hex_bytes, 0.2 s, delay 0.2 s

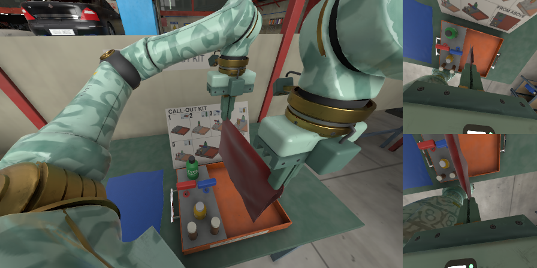R 132 205 134, 0 100 -1, 97 1 25, 3. L 73 202 348, 0 100 0, 97 0 23, 3. Base. Head 40 38. Camera 560, 0 62 79, 100 0 0

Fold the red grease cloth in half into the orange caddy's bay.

7FD806801800800800F637FE806800800800800F6482C7D97C9800800
